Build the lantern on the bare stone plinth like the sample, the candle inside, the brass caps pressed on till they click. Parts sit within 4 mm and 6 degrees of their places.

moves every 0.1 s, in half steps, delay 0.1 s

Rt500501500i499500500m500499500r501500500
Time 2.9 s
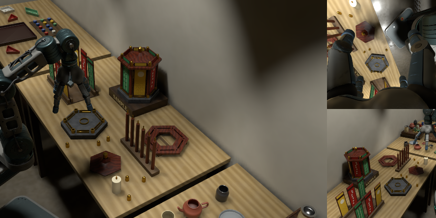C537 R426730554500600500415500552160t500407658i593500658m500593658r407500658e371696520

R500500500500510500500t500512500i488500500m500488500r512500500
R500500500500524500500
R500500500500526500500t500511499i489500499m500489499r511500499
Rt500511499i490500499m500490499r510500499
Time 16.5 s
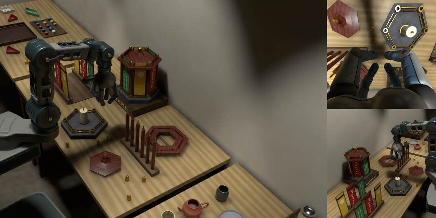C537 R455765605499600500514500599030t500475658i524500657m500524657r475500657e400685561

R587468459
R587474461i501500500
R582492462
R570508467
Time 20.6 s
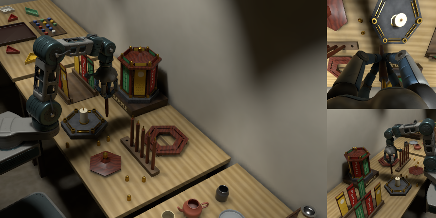C537 R445770626501600500515500599010t500487657i515500657m500517657r486500656e399685573

R399504542
R398504536
R397504534
R399504532
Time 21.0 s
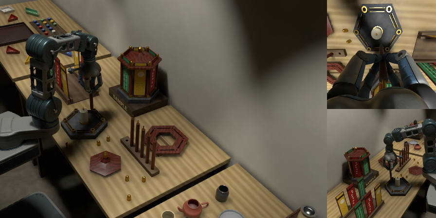C537 R424771635501600500515500599010t500487657i515500657m500517657r486500656e393684572

R415502524
R442502516
R467502510
Rt500515492i475501485m501474485r522501486
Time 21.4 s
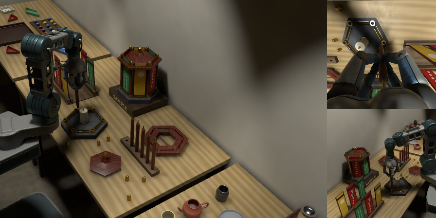C537 R408771639501600500515500599010t500487657i515500657m500517657r486500656e390684573

Rt500514492i477501486m501476486r520501487
Rt500514493m501476486r520501488
Ri476501486m501476485r520501487
R500500500i476501486m501475485r520501487
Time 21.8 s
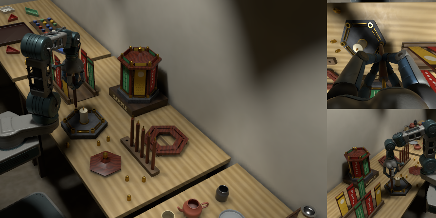C537 R407772640500600500515500599011t500487657i515500657m500517658r486500657e390684573

R499510502i476501486m502476485r520501487
R499520502i476501486m502476486r520501488
R499528502i476501486m502476486r520501488
R500532500i476501486m502476486r520501488
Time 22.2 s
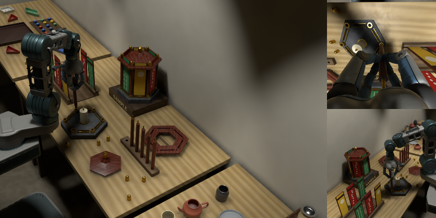C537 R407774640500600500515500599011t500487657i515500657m500517657r486500656e391684575

R501530496i476501486m502476486r520501488
R502522491i476501486m502476486r520501488
Ri476501486m502476486r520501488
R501502498i476501486m502476486r520501488
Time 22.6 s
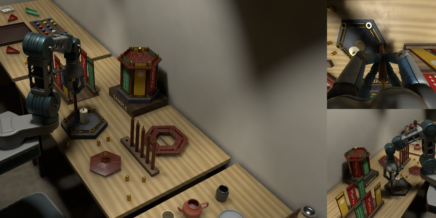C537 R407780639500600500515500599011t500487657i515500657m500517657r486500656e391684576

Ri476501486m502476486r520501488
Ri476501486m502476486r520501488
Ri476501486m502476486r520501488
Rt500507496i488501494m501487494r511501494
Rt500500499i499500500m500499500r500500499
Rt500498500i502500500m500502500r498500500
Rt500496500i504500500m500504500r496500500
Rt500492500i507500499m500506499r493500500
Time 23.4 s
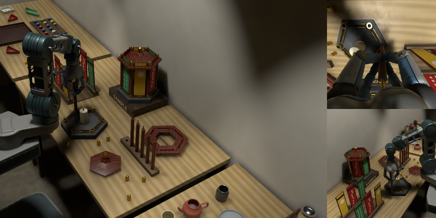C537 R407780639500600500515500599015t500485657i518500658m500519658r484500657e391684576

R500500500t500492500i507500499m500506499r493500500
Rt500495501i503500500m500502500r496500501
Rt500499500
hold
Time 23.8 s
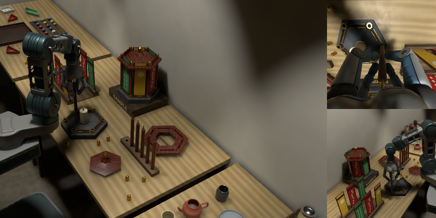C537 R407780639500600500515500599028t500477658i523500657m500524657r477500657e391684576

Rm500499500
hold
hold
hold
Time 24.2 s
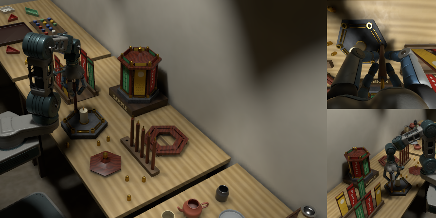C537 R407780639500600500515500599026t500478657i523500658m500523658r477500658e391684576

R500486500t500497500i502500500m500502500r498500500
R500468500r497500500
R500440500i502500500m500502500
R500418500
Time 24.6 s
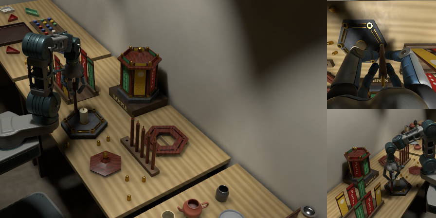C537 R407775639500600500515500599030t500475657i524500658m500524658r475500658e390684573

R500410500i501500500
R505414495
R525432482
R548452468
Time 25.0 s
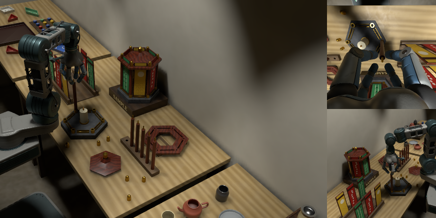C537 R408757638500600500514500599031t500475657i525500658m500525658r474500658e389684568

R571474453
R583490444
R586498439
R588502438
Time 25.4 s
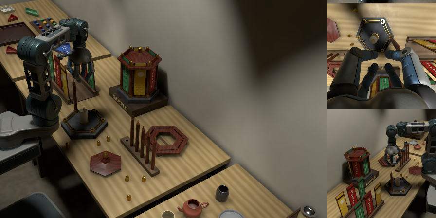C537 R423752628500600500515500599031t500475657i525500658m500525658r474500658e390684563

R589502440
R589502440
R587504441
R587502441
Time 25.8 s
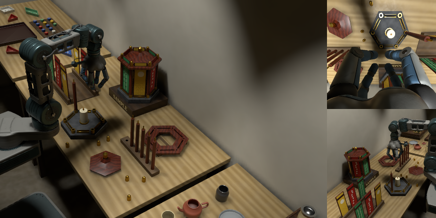C537 R442753615499600500514500599031t500475657i525500658m500525658r474500658e395684561

R587502441
R587504441e541506492
R589504440
R589504440
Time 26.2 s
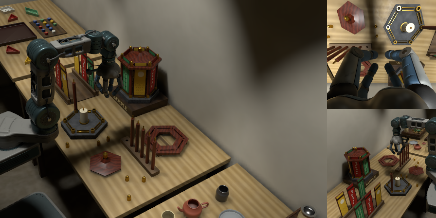C537 R460753602499600500514500599031t500475657i525500658m500525658r474500658e403685560

R587510443
R585516443
R578530447
R566540456
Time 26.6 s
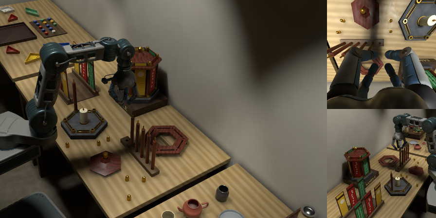C537 R478756589499600500514500599031t500475657i525500658m500525658r474500658e415688559

R541540474
R520534489
R503520497
hold
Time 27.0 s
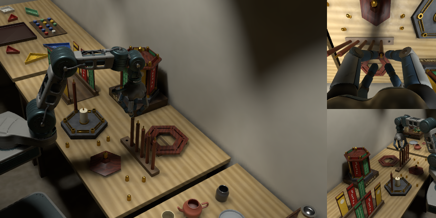C537 R486764584500600500515500599031t500475657i525500658m500525658r474500658e419690559

hold
hold
hold
R500500502
hold
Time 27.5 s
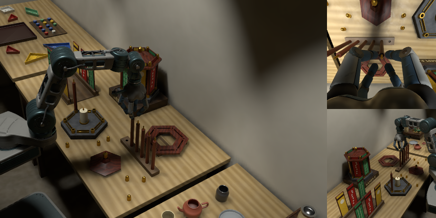C537 R486764584500600500515500599031t500475657i525500658m500525658r474500658e419690559

R499500502
hold
hold
hold
R500510500
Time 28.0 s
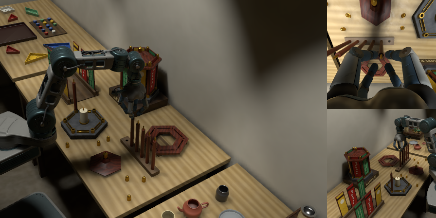C537 R486764584500600500515500599031t500475657i525500658m500525658r474500658e419690559

R500524500
R500548500
R502566500
R502576500
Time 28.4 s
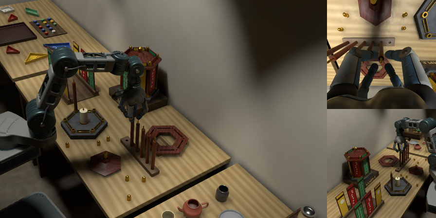C537 R486773584500600500515500599031t500475657i525500658m500525658r474500658e421691560

R500574500t500504500i495500500m500495500r506500500
R500554500
R500534498t500504500i495500500m500495500r506500500
R498516499t500505500i494500500m500494500r506500500
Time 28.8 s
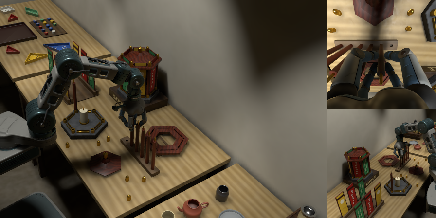C537 R486785584500600500515500599023t500479657i521500658m500521658r480500658e424693561

Ri495500500m500494500r506500500
Rt500505500i494500500m500494500r506500500
Rt500505500i494500500m500494500r506500500
Rt500503499i493500497m500494497r507500497
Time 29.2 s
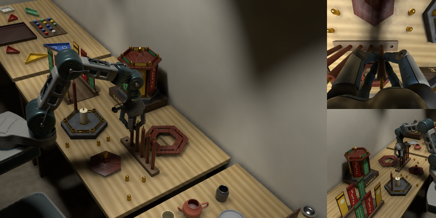C537 R486786584500600500515500599014t500483658i517500659m500516659r484500659e424693560

Rt500511494i481500489m500482489r519500489
Rt500518488i471500480m500471480r530500479
Rt500520487i468500478m500469478r532500477
R500498500i469500478
R502486500m500470479
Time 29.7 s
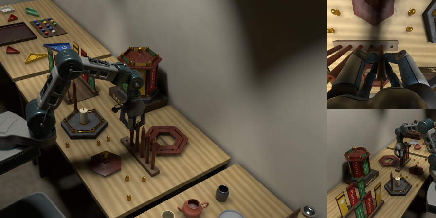C537 R486786584500600500515500599010t500484656i515500658m500514657r486500658e424693560

R500472502
R494450508
R483434516
R464438537
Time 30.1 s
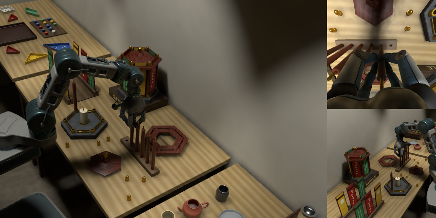C537 R485778585500600500515500599010t500484656i515500657m500514657r486500657e420691560

R444454558
R432472571
R429484574e464490513
R427494575
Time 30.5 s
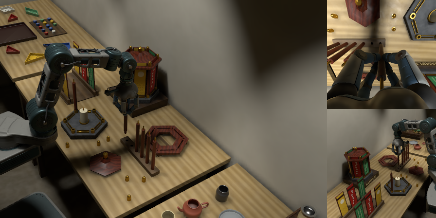C537 R473770598501600500515500599010t500484656i515500657m500514657r486500657e411688563

R427500573
R427502576
R429504576
R429504574
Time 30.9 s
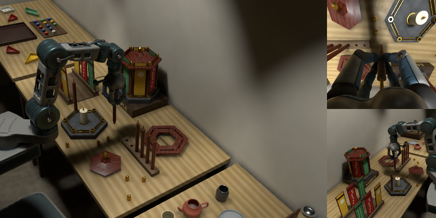C537 R458769614501600500515500599010t500484656i515500657m500514657r486500657e405686568

R429504572
R427504575
R429504574
R432504571
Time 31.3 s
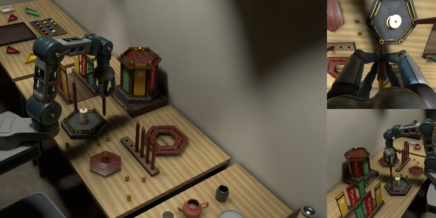C537 R443770630500600499515500599010t500484656i515500657m500514657r486500657e401686575

R437504564
R454502548
R472500529
R487500513
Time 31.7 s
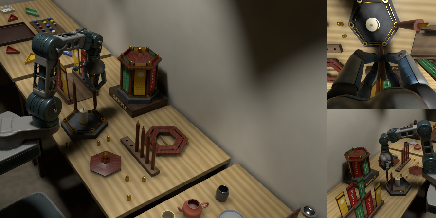C537 R432771642500600499515501599010t500484656i515500657m500514657r486500657e399686581

hold
hold
hold
Rt500518489m500471480
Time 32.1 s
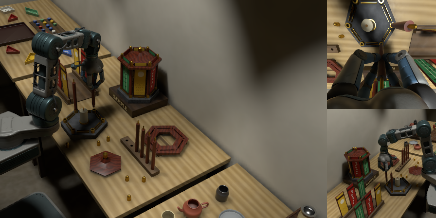C537 R430771643500600500515500599010t500484656i515500657m500514657r486500657e399686581

hold
R502500500
R501500498
hold
hold
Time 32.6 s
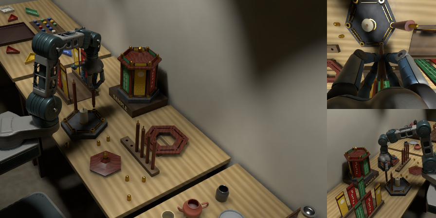C537 R431771642500600500515500599010t500484656i515500657m500514657r486500657e399686581

hold
R500510502
R501520504
R501530504
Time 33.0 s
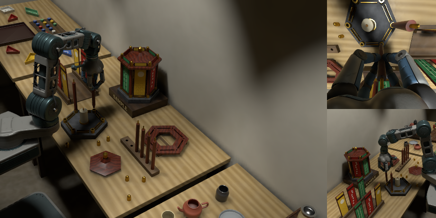C537 R431773643500600500515500599010t500484656i515500657m500514657r486500657e399686582

R500532502
R500528498
R499522496
R499512496
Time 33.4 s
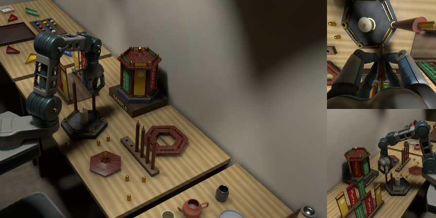C537 R431779643500600500515500599010t500484656i515500657m500514657r486500657e400687584

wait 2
Rt500509495i483499490m500484491r517499490
Rt500499500i499500500m500499500r501500500
Rt500498500i502500500m500502500r498500500
Rt500496500i504500500m500504500r496500500
Ri504500499m500504499r496500499
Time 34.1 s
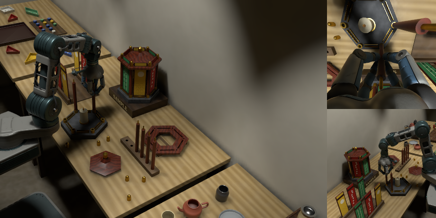C537 R431780643500600500515500599016t500481657i518500658m500516657r483500658e400687584

Rt500497500
Rt500499500i503500500m500504500r495500500
hold
Rt500499500m500503500
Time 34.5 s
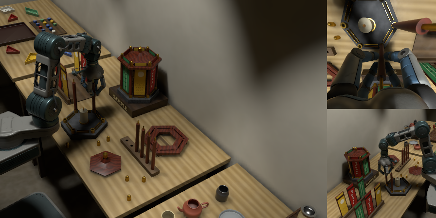C537 R431780643500600500515500599023t500479657i522500657m500521657r478500658e400687584

Rt500499501m500502500r499500500
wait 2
R500486500t500497500i504500500m500503500r497500500
R500466500
R500438500i503500500
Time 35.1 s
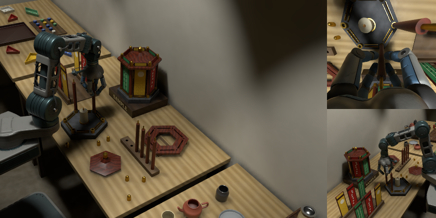C537 R431778643500600500515500599028t500476657i524500657m500524657r476500658e399686583

R500416500
R501402498
R506402492
R525422474
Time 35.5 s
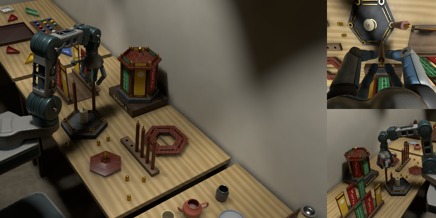C537 R431760642500600500515500599031t500475657i526500657m500525657r475500658e397685579

R546446452
R564472432e518500463
R573492424
R574508419
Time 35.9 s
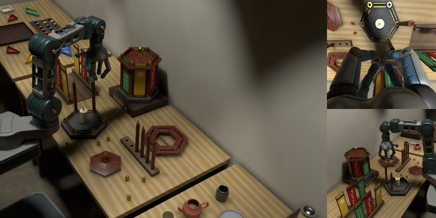C537 R441750631500600500515500599031t500475657i526500657m500525657r475500658e399685572

R574516421
R574520423
R574520421
R574520423
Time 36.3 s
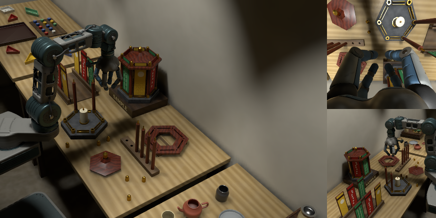C537 R457753614500600500514500599031t500475657i526500657m500525657r475500658e404686566

R573522424
R573522424
R572522422
R572520422
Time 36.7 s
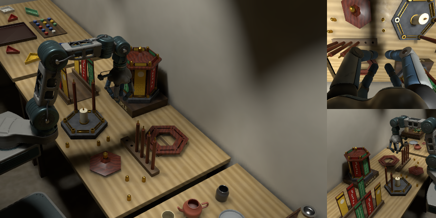C537 R472758598500600500514500599031t500475657i526500657m500525657r475500658e411687562

R572522422
R571522426
R564520432
R548514450
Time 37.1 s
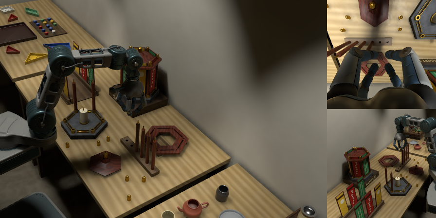C537 R487762581499600500514500599031t500475657i526500657m500525657r475500658e421691558

R532508468
R515502486
hold
R500500500
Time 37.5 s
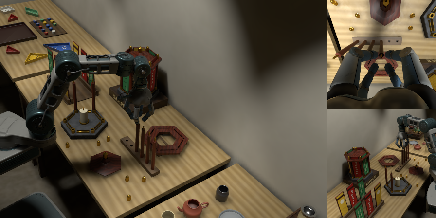C537 R493764575500600500514500599031t500475657i526500657m500525657r475500658e424692557

R498500500
hold
R500506500
R500516500
